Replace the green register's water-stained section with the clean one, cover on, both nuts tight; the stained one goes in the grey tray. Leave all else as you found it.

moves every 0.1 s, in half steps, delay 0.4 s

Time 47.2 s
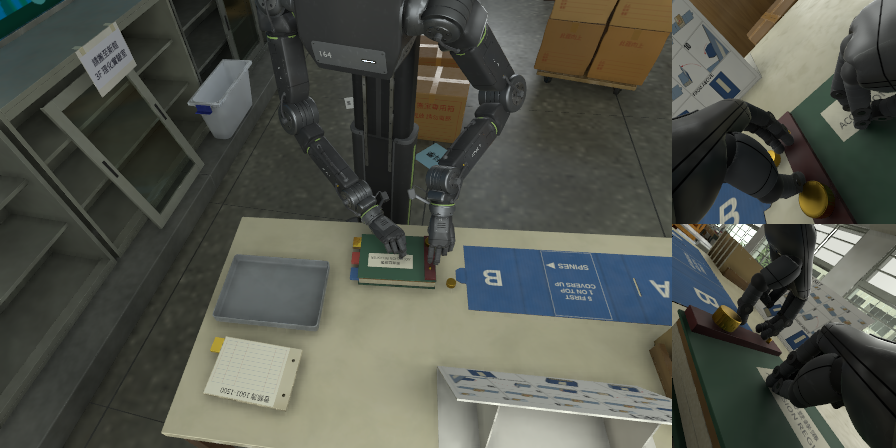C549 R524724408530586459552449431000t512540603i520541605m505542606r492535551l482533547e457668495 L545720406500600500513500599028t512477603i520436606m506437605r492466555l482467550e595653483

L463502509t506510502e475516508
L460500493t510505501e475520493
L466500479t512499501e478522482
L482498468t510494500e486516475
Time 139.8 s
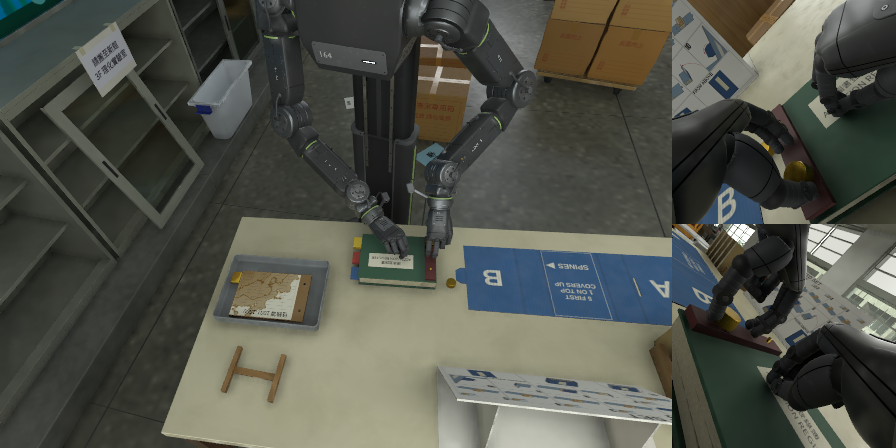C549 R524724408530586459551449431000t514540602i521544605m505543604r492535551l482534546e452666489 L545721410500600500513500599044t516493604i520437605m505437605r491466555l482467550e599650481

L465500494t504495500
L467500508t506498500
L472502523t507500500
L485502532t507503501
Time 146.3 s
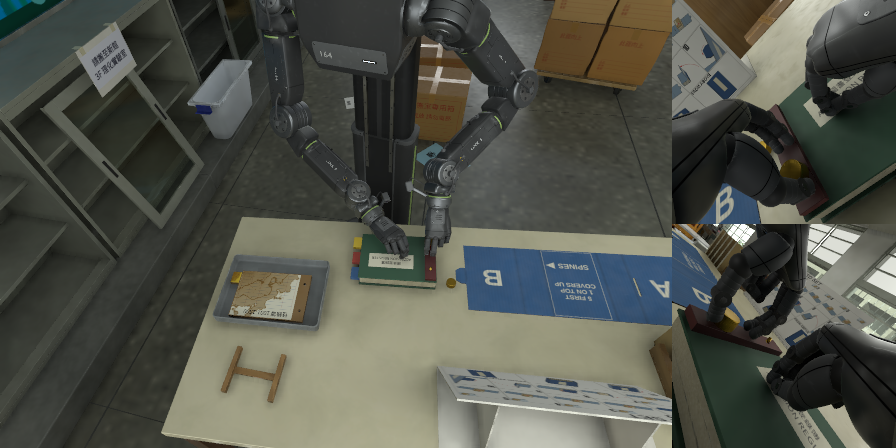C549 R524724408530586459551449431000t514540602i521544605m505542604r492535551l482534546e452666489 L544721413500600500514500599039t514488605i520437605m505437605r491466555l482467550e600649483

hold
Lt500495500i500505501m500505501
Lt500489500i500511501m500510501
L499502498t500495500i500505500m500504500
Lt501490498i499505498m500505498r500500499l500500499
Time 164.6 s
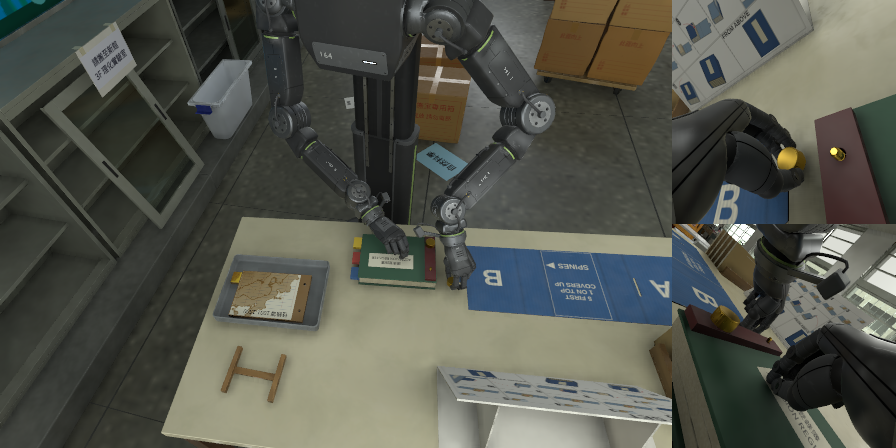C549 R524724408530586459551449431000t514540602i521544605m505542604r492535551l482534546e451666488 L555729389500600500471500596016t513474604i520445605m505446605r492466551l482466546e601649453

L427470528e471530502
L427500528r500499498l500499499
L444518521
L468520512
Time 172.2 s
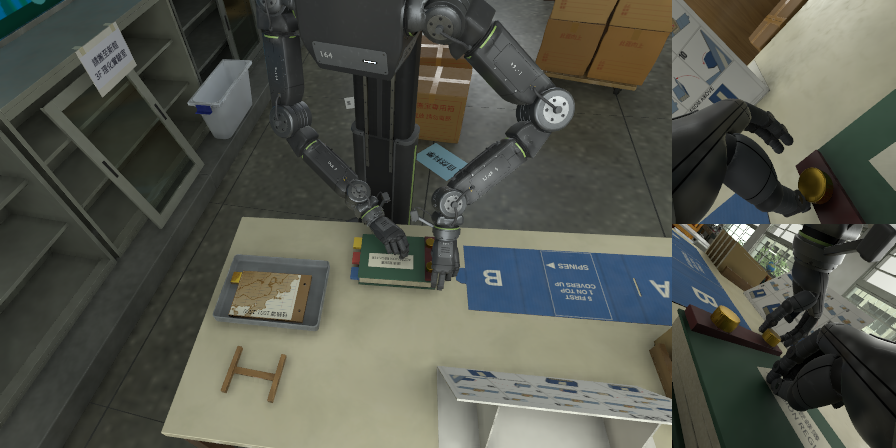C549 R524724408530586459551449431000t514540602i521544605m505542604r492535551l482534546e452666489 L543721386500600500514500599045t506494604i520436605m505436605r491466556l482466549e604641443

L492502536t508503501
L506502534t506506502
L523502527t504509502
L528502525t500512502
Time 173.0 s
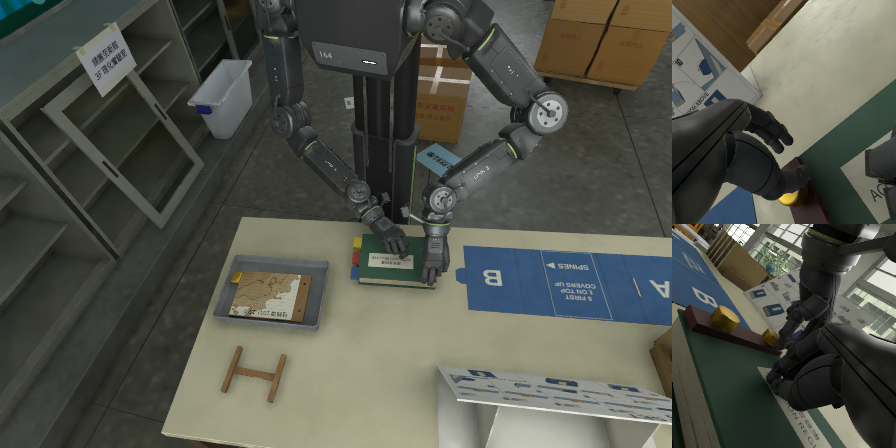C549 R524724408530586459551449431000t514540602i521544605m505542604r492535551l482534546e452666489 L539720391500600500514500599031t522480604i520436605m505436605r491466556l482466549e603643445

Lt499496499
hold
Lt500498500
L499502498
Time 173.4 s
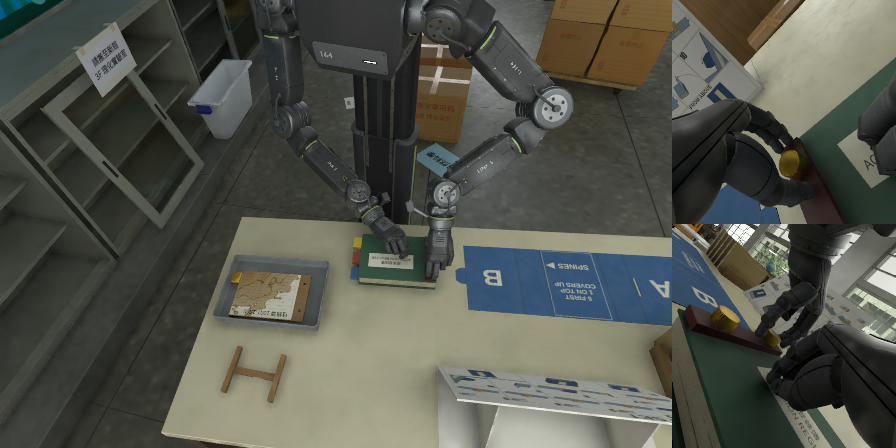C549 R524724408530586459551449431000t514540602i521544605m505542604r492535551l482534546e451666489 L541720394500600500514500599040t513489605i520436605m505436605r491466556l482466549e605642447

L498502488
L499502477
L506502471
L517500472
L518500469
L512500465t500494500
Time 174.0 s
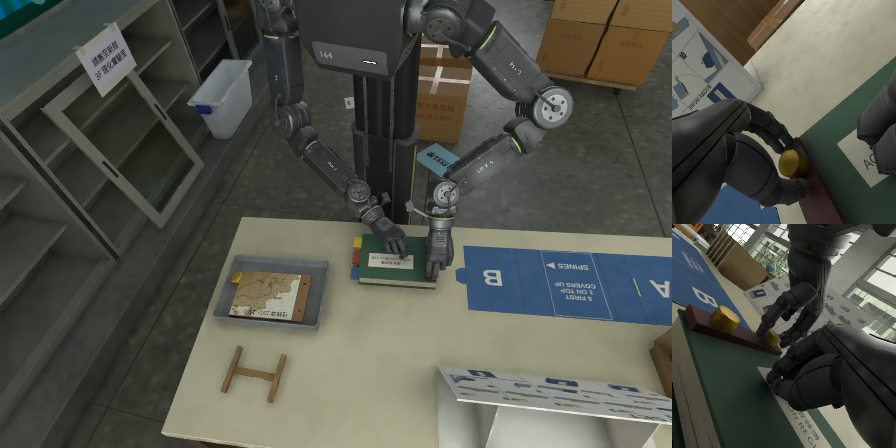C549 R524724408530586459551449431000t514540602i521544605m505542604r492535551l482534546e451666489 L541721394500600500514500599036t513485604i520436605m505436605r491466556l482466549e605642446

L495500464t500492500
L482498468t502491500e483508478
L469500480t504492499
L463500495t505495499
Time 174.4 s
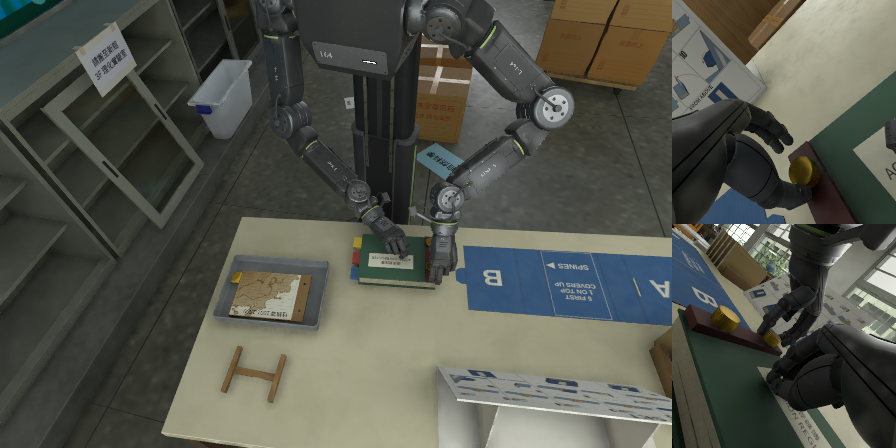C549 R524724408530586459551449431000t514540602i521544605m505542604r492535551l482534546e452666489 L544721389500600500514500599042t512491605i520436605m505436605r491466556l482466549e605641444

L464500511t506497500
L472500523t505501501
L487500531t504505501
L500502534t502506501
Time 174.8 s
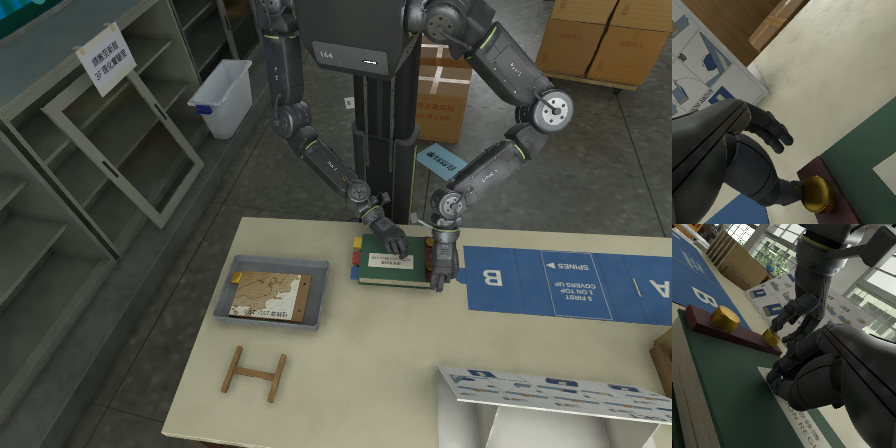C549 R524724408530586459551449431000t514540602i521544605m505542604r492535551l482534546e451666489 L541721384500600500514500599032t509481604i520436605m505436605r491466556l482466549e602643442

L517502528t500508501
L529502520t498509501
L535502506t495509501
L535500491t492507500
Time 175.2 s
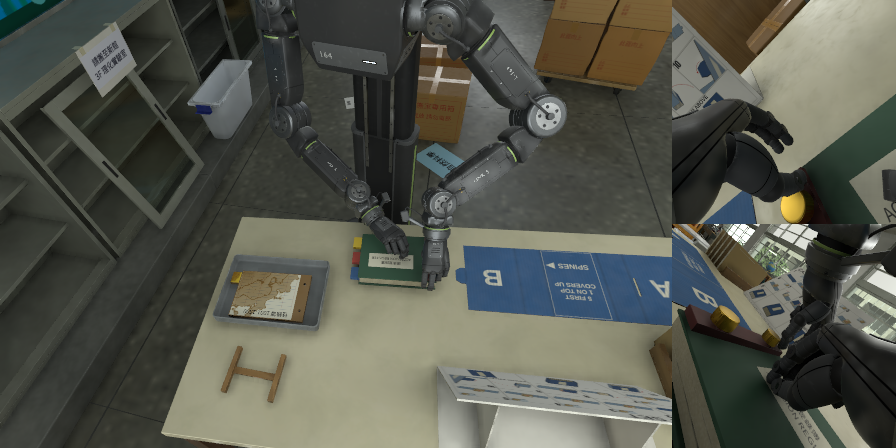C549 R524724408530586459551449431000t514540602i521544605m505542604r492535551l482534546e451666489 L537721388500600500514500599029t516478604i520436605m505436605r491466556l482466549e601645443

L528500477t490503500
L517500466t490498499
L499500463t492494499
L483500465t496491499
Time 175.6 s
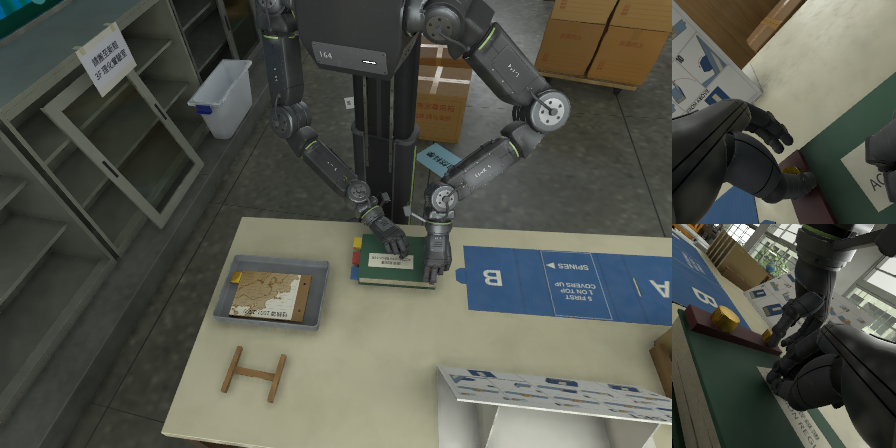C549 R524724408530586459551449431000t514540602i521544605m505542604r492535551l482534546e452666489 L540721391500600500514500599037t521486605i520436605m505436605r491466556l482466549e604643445

L471500480t500491500
L465500494t504492500
L466500510t506495501
L472502523t508499501
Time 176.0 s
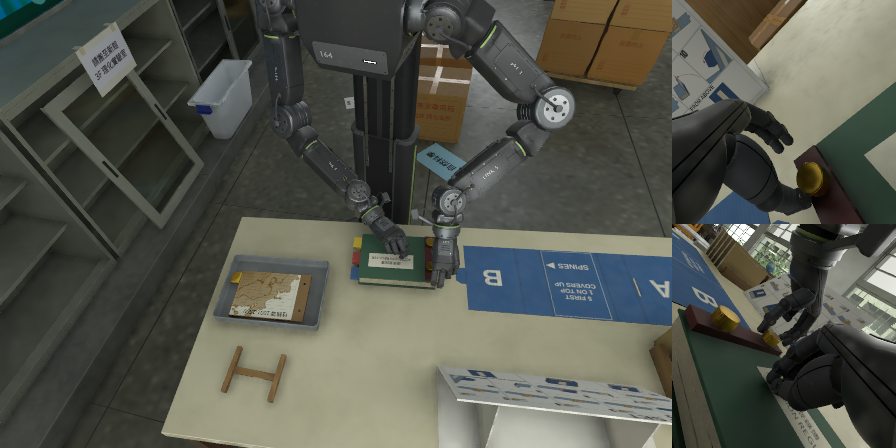C549 R524724408530586459551449431000t514540602i521544605m505542604r492535551l482534546e451666489 L543721387500600500514500599042t507491604i520436605m505436605r491466556l482466549e604642443

L485502532t509503501
L498502536t508507501
L516502531t505510502
L530504522t502512502
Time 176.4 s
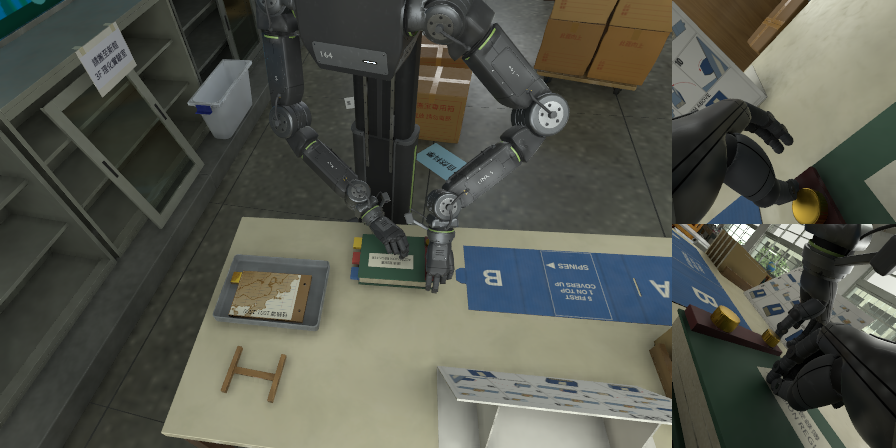C549 R524724408530586459551449431000t514540602i521544605m505542604r492535551l482534546e451666489 L538721385500600500514500599029t506478603i520436605m505436605r491466556l482466549e601645443

L536504508t497512501e522474497
L537502491t494510501e520474490
L528502477t492505500
L517502468t491499500
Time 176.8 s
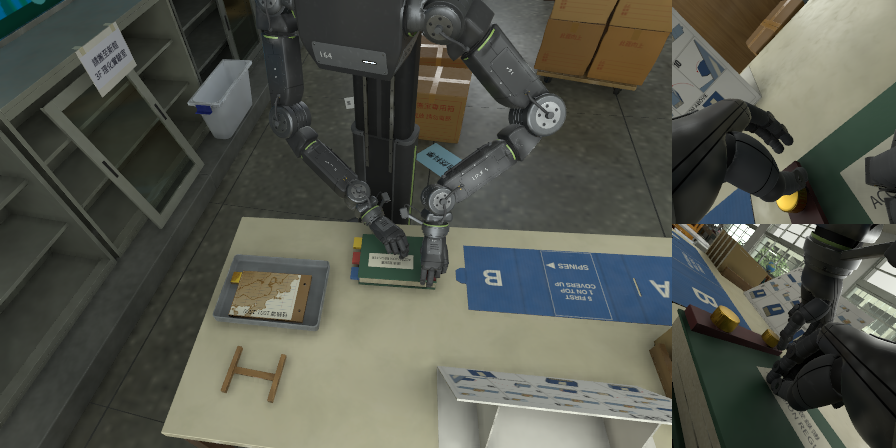C549 R524724408530586459551449431000t514540602i521544605m505542604r492535551l482534546e452666489 L538721390500600500514500599030t519479604i520436605m505436605r491466556l482466549e603644445

L500500465t491494499
L486500467t493489499
L470498478t498487500
L464500492t503487500
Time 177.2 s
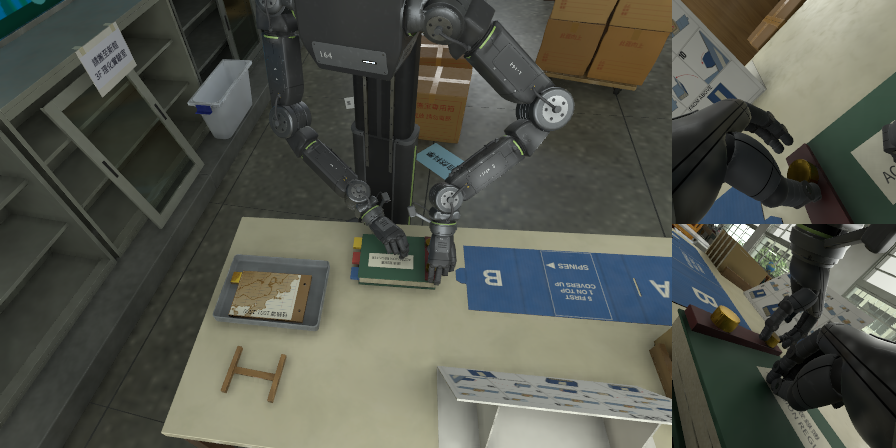C549 R524724408530586459551449431000t514540602i521544605m505542604r492535551l482534546e451666488 L543721389500600500514500599047t517496605i520436605m505436605r491466556l482466549e605641443

L465500509t507491500
L470502524t509496500
L485502532t509501501
L498502536t507505502
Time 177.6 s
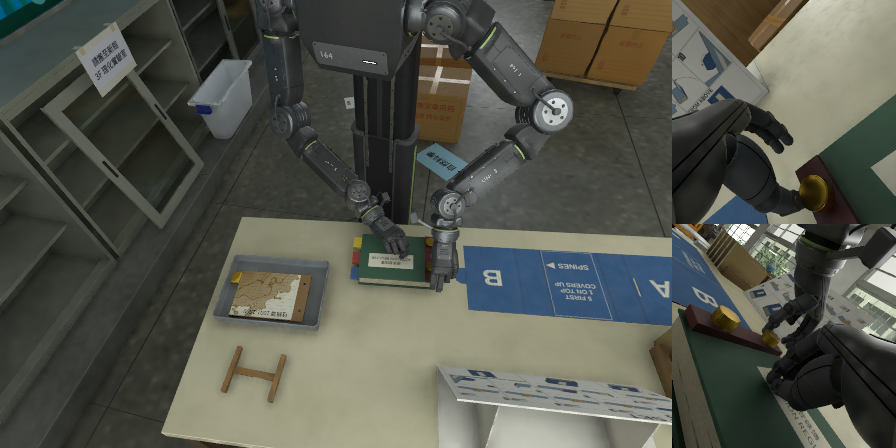C549 R524724408530586459551449431000t514540602i521544605m505542604r492535551l482534546e451666488 L541721385500600500514500599038t504487604i520436605m505436605r491466556l482466549e602643442

L516502531t505509502
L528502525t502511502
L527502525t497512501
L521502529t493510501
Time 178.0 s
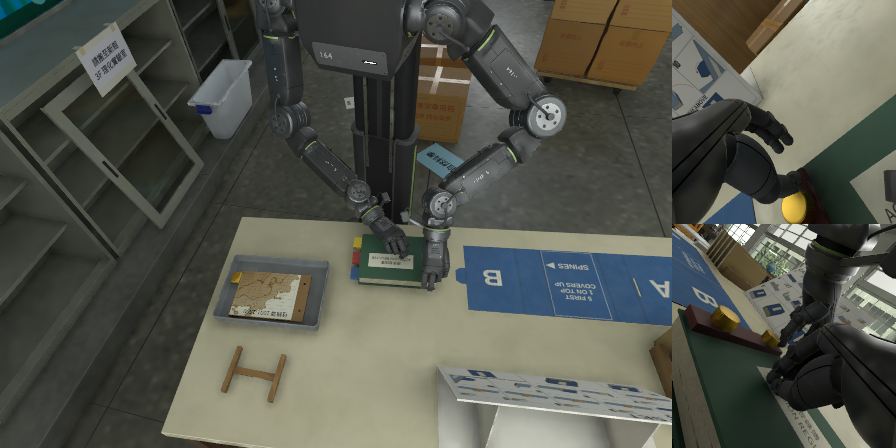C549 R524724408530586459551449431000t514540602i521544605m505542604r492535551l482534546e451666488 L537721388500600500514500599026t513475603i520436605m505436605r491466556l482466549e601645443

L513502523t492506500
L504502513t495501500
Lt498497500
hold
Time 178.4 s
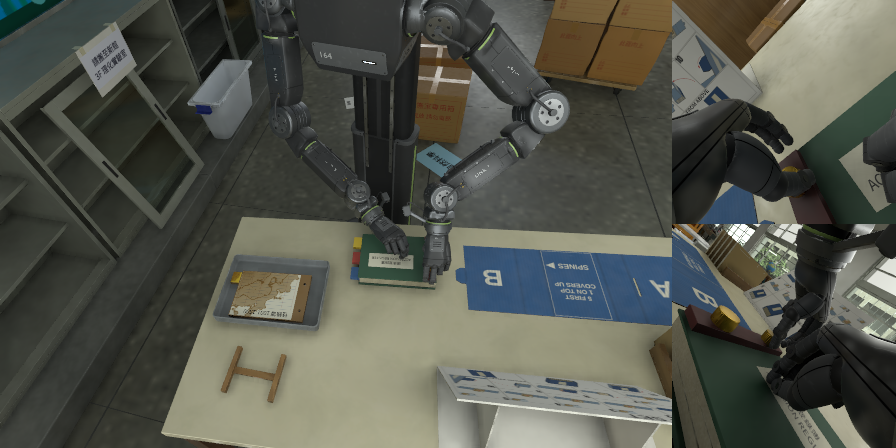C549 R524724408530586459551449431000t514540602i521544605m505542604r492535551l482534546e451666488 L540721392500600500514500599037t519486605i520436605m505436605r491466556l482466549e604643446

hold
Lt500498500
L498500492t500498499
L496498480
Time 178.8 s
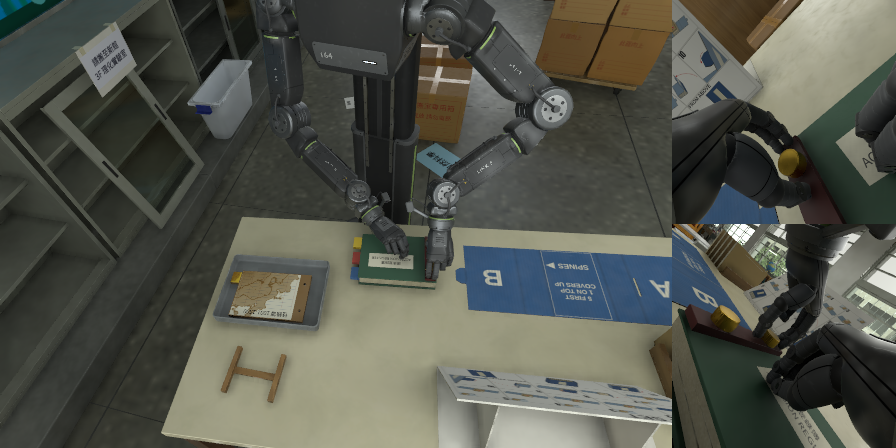C549 R524724408530586459551449431000t514540602i521544605m505542604r492535551l482534546e451666488 L541721395500600500514500599037t512486605i520436605m505436605r491466556l482466549e605642447

L502498472
L512498471
L518498471t500498500
L517500466500500500500
L505500463t500493500
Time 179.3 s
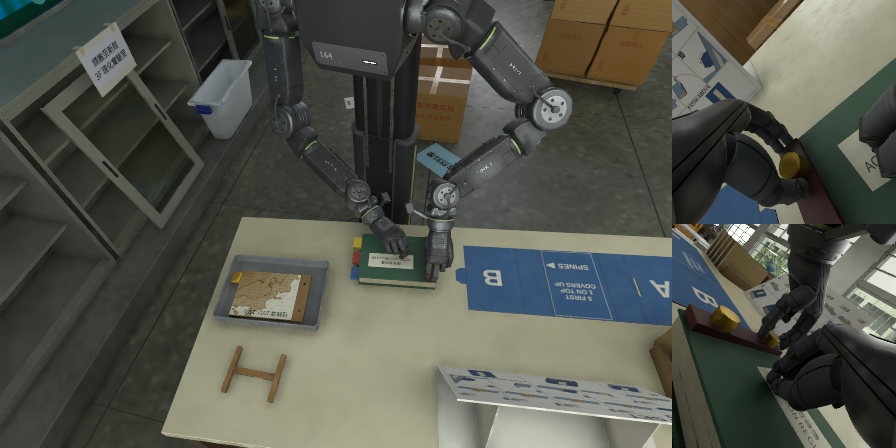C549 R524724408530586459551449431000t514540602i521544605m505542604r492535551l482534546e451666488 L541721392500600500514500599038t513486604i520436605m505436605r491466556l482466549e605642446

L489500464t501490500
L477498472t502488500
L464498486t505491500
L463500503t506495500e481518493
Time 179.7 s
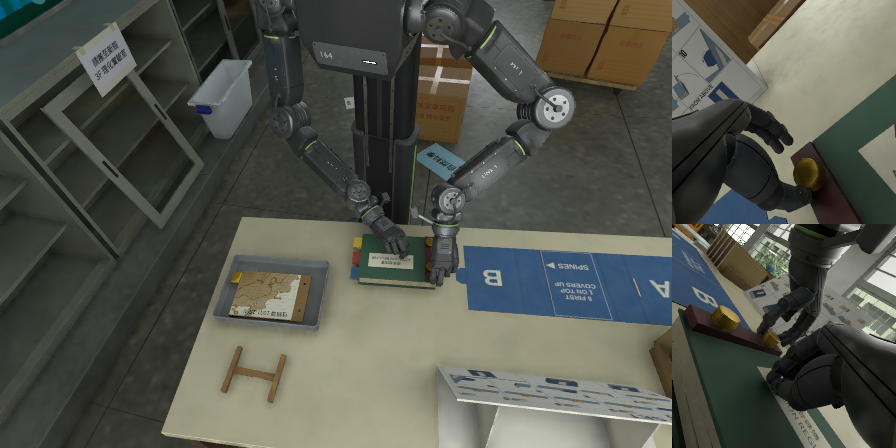C549 R524724408530586459551449431000t514540602i521544605m505542604r492535551l482534546e451666488 L544721388500600500514500599044t511493604i520436605m505436605r491466556l482466549e605641444

L468502518t505499500
L481500527t503501500
L495500533t501504500
L509500531t499506501
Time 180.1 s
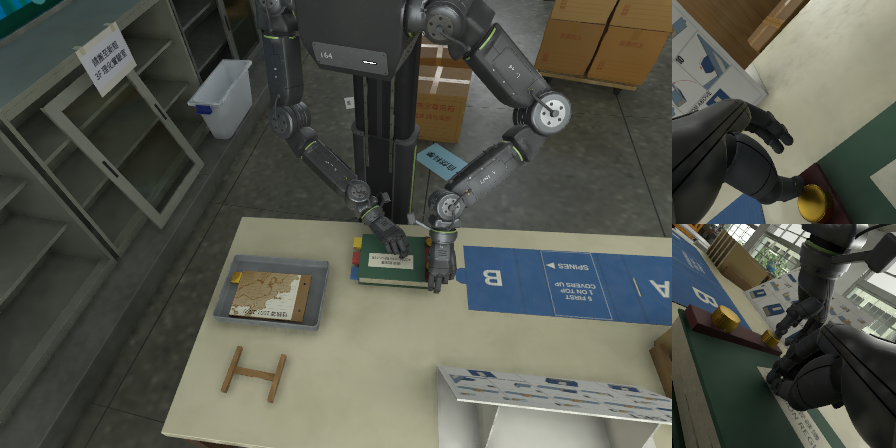C549 R524724408530586459551449431000t514540602i521544605m505542604r492535551l482534546e451666488 L539721385500600500514500599030t512479604i520436605m505436605r491466556l482466549e602644442

L522502525t497507501
L528502523t495509501
L526502530t492512501
L519502528t490510500
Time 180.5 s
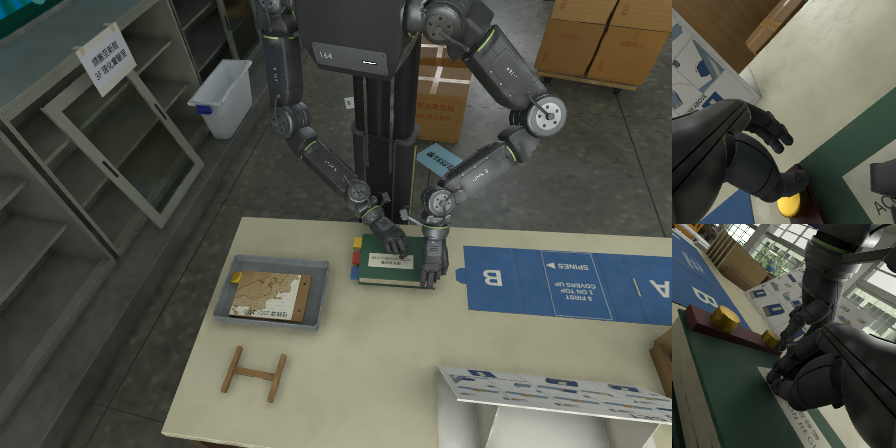C549 R524724408530586459551449431000t514540602i521544605m505542604r492535551l482534546e451666488 L537721389500600500514500599029t518477604i520436605m505436605r491466556l482466549e602644443

Lt490506499
Lt498500500
Lt502497500
Lt503496500
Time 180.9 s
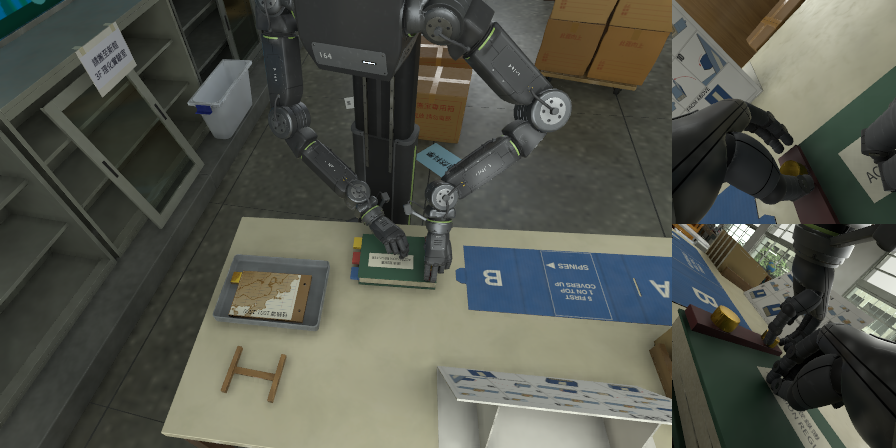C549 R524724408530586459551449431000t514540602i521544605m505542604r492535551l482534546e451666488 L541721394500600500514500599038t513487605i520436605m505436605r491466556l482466549e605642446

L500500500
Lt501497500i500503500m500503500l501501501
Lt500492500i500508500m500508500
Lt500489500i500511500m500511500
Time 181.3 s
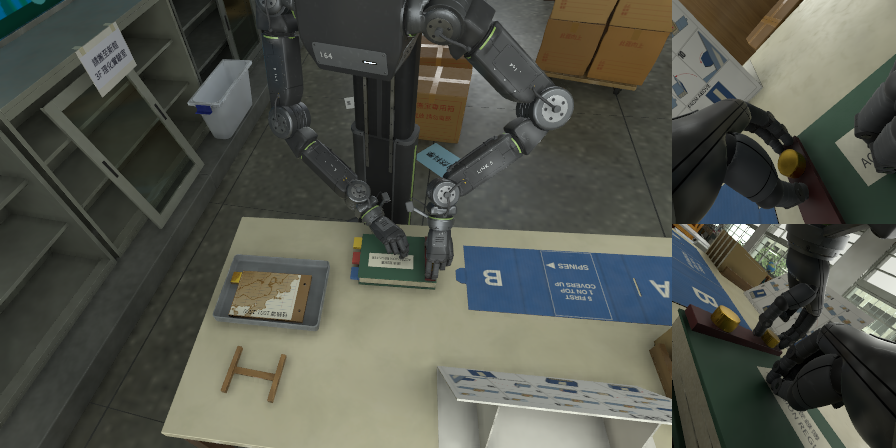C549 R524724408530586459551449431000t514540602i521544605m505542604r492535551l482534546e451666488 L541721395500600500514500599037t512486604i520436605m505436605r491466556l482466549e605642446

Lt500498500i500501500m500501500
Lt501489497i499506498m500505498r500500498l500500499
Lt502481494i499509497m499509496l500500498
L499500498500504500500t502483495r500500497l501500498
L499498498500522500500t502481494i499510497m500509497l501500498
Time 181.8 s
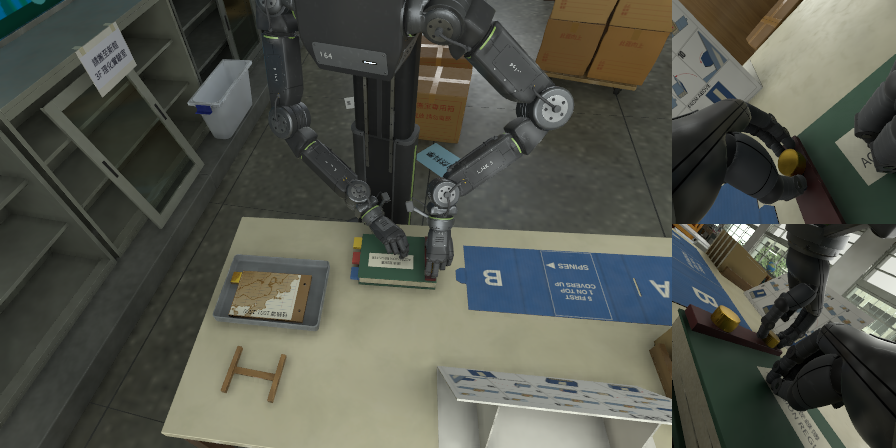C549 R524724408530586459551449431000t514540602i521544605m505542604r492535551l482534546e451666488 L541721395500600500514500599021t512478604i520445606m505445606r491466556l482467550e605642446

L498498499500542500500m500508497r500500498l501500498
L498498501500556500500t502480493i499510497m500508497r500500498l500500498
L498498501500564500500t501478492i499511497m500508497r500500498l500500498
L498498501500566500500t501475490i498512496m500510496r500500498l500500498
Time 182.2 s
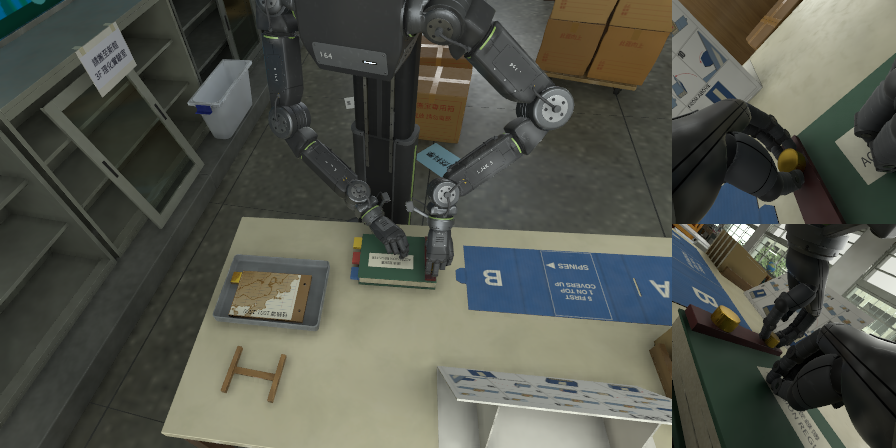C549 R524724408530586459551449431000t514540602i521544605m505542604r492535551l482534546e451666488 L541721395500600500515500599017t513476604i520446605m505447604r491466553l483467548e606641446

L498500501502568499500t500474489i498513495m500511495r500500498
L498500501502568499500t500473489i498514495r500500498l500499498
L498500501502568501500r500499498
L496498501501568502500i497513496
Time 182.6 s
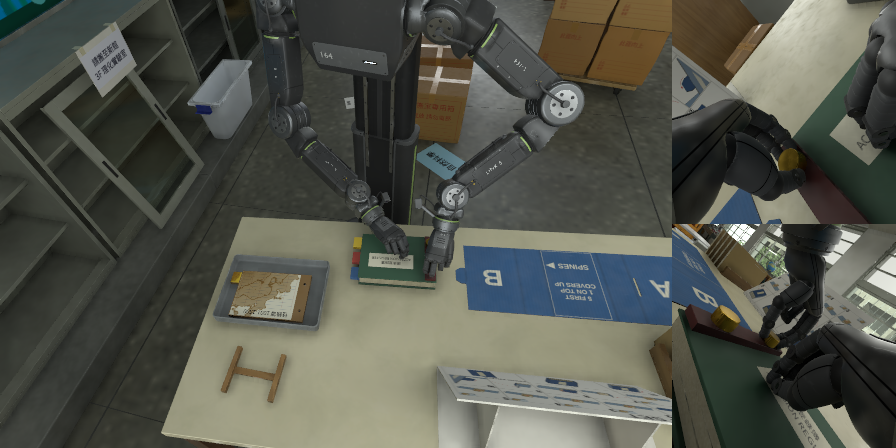C549 R524724408530586459551449431000t514540602i521544605m505542604r492535551l482534546e451666488 L541721395500600500545500590016t514475604i520446605m504447604r492466551l482467546e609634440

L496500501501566502500r500499499l500499499
L496500501501560502500
L494500502500554500500t498474488i498513495r500499499
L496498501500546500500
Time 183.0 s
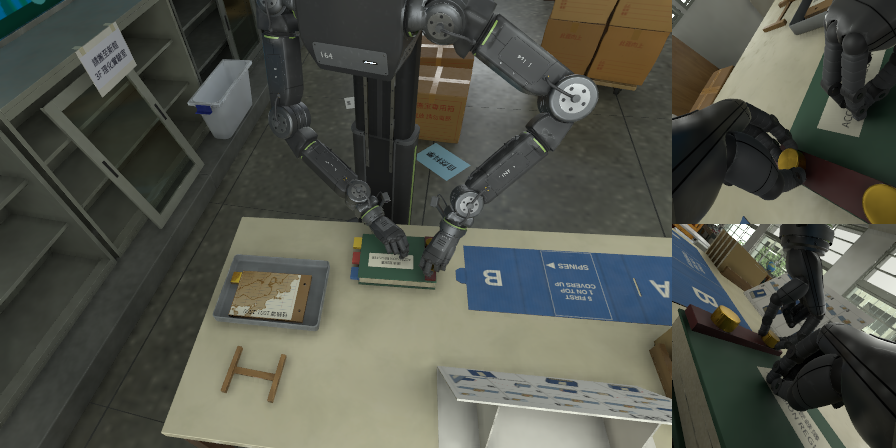C549 R524724408530586459551449431000t514540602i521544605m505542604r492535551l482534546e451666488 L541721395500600500575499566015t515475604i521447605m503448604r492466548l482466543e609626431

L498498501499532498500t495474488m502509496l500499500
hold
L499498502t493474489r500499499
hold
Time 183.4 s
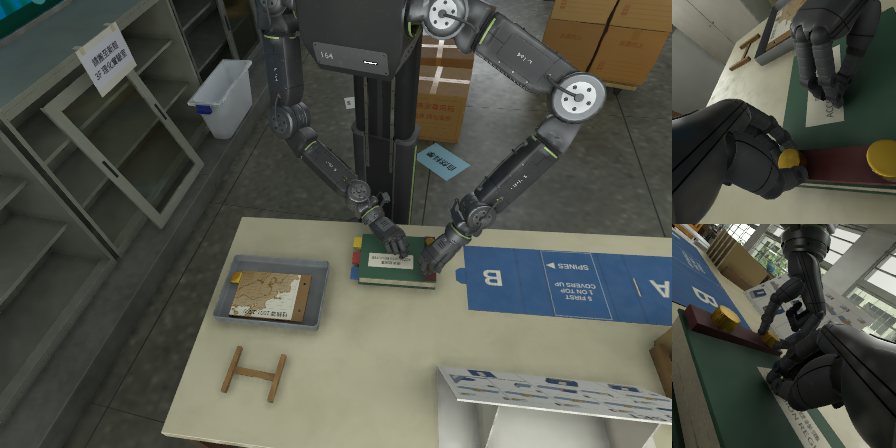C549 R524724408530586459551449431000t514540602i521544605m505542604r492535551l482534546e451666488 L541721394500600500593500538015t517475604i520447605m503449604r492465547l482465543e604618420

L497498503502502499500
Lt491475489i498515495
hold
hold
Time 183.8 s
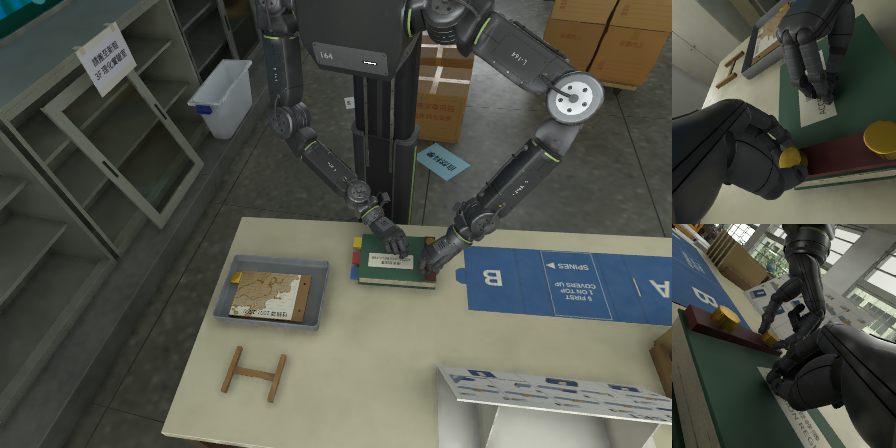C549 R524725408530586459551449431000t514540602i521544605m505542604r492535551l482534546e451666488 L542721394500600500596500528015t518475604i520446605m504449604r492464547l482465543e601616416

Lt492475489i497514495
R496510501t499497502i499499500m500499501r500500501l500500501 Lt494488496i498507498m501505498
R496504501t499483504i500511502m501513503r500500502 Lt501500500i501500500m499500500
R496500501t499469503i500523500m501525502r500499503l500500501 Lt500501500i500499500m500499500
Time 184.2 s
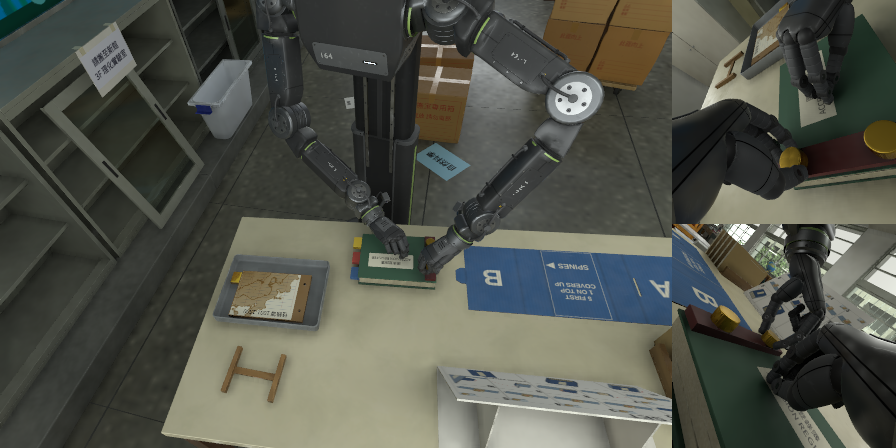C549 R524724408530586459551449431000t514540602i521544605m505542604r492535551l482534546e451666488 L542721394500600500596500528015t518475604i521446605m504448605r492464547l482465543e601615415

R498494501t498464503i500521499m501528501r500499503l500500501 Lt500501500i500498500m500498500
R499490502t498460502i499518498m499519499r500500502l500500501 Lt499501500i500498500m500497500
R497486505t498459500r500500501l500500501 Lt499502500i500497500m500496500
R495470506t498458499i499505500l500500501 Lt497509500i500492500m501490500r500501501l500500502
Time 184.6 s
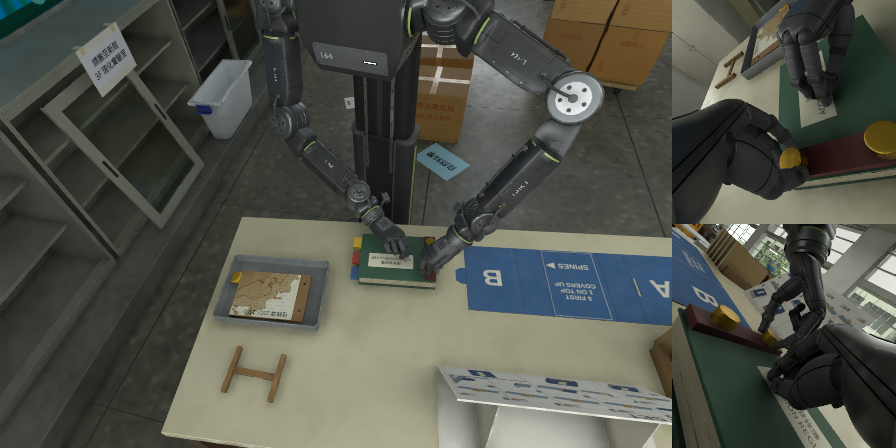C549 R524724408530586459551450430003t515539601i521555607m506554606r492534553l482534547e450666487 L541721394500600500596500528018t519477604i521445605m503448605r492464547l482465543e601615415

R494456508t499460497 L499496504t495515500i499487500m501485501r500502505l500502504
R482440522500506500500t497467495 L501478504t496515500i499487500m501485500r500501504l501502505
R470430538498510501500t500481495 L503456503499500502500t497509500i499491500m501490500r500501506l500501503
R452426563496516499500t500510502l500499501 L511432509497500509500
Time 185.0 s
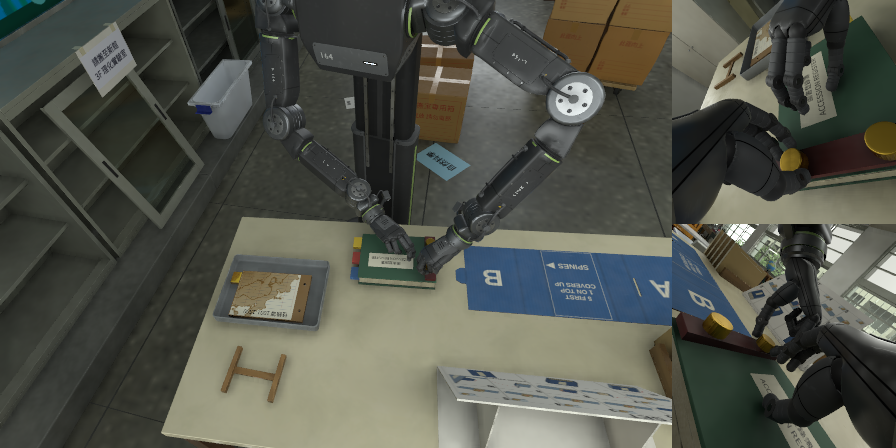C549 R524721407530586460551450430046t514514604i520573605m505573605r492534555l482534549e446664484 L541721394500600501596500528026t517480604i521440605m504442605r492464547l481465543e601615415

R438428579495522497500t500520505e421500564 L519418515493498519500r500501504l500500501
R430430592494526495500t500519504e423502584 L527418521492498530500l501501502
R425432596493528496500t500511501e430500594 L535422525490498536500l501501502
R424434594493528496500 L537430526489498541500
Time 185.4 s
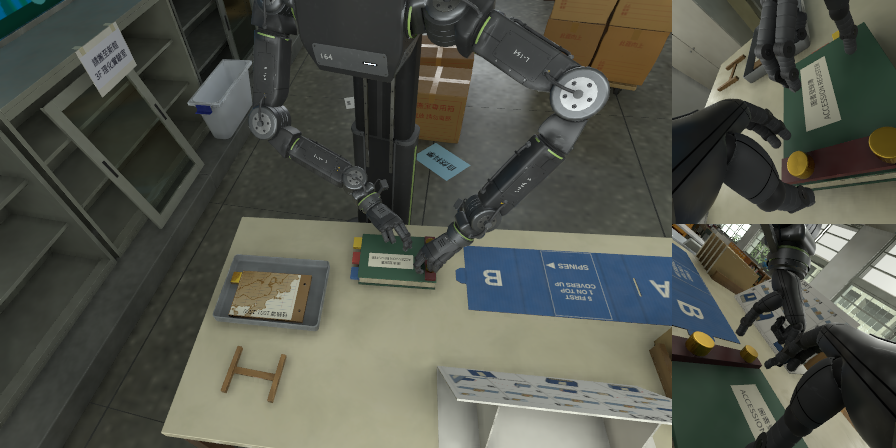C549 R520710412527586457548449428075t513486601i520573606m505573605r492534555l482534549e435662484 L542715394499600500596501527054t513494604i520427605m505427605r492466553l481466548e604610416

R425436590493528498500 L541434525488498541500
R433442581493524498500 L539440524489498541500
R443450567495520497500 L536446521490498535500
R461468545496514499500 L526464515493500525500
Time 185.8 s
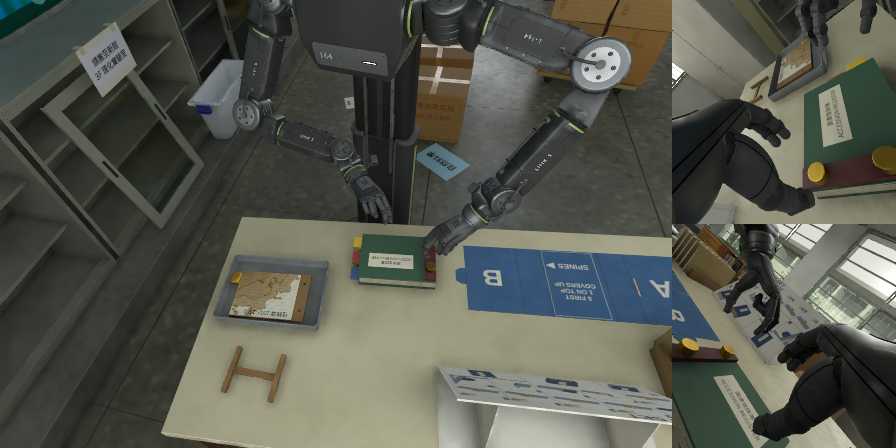C549 R508699426523584451535446424055t513505604i520573606m505573605r492534555l482533550e423662499 L546702397481598494594520528055t513495604i520427605m505427605r492467556l482467550e613603425

R480484525498508499500 L513480509496500514500
R493494511
hold
hold
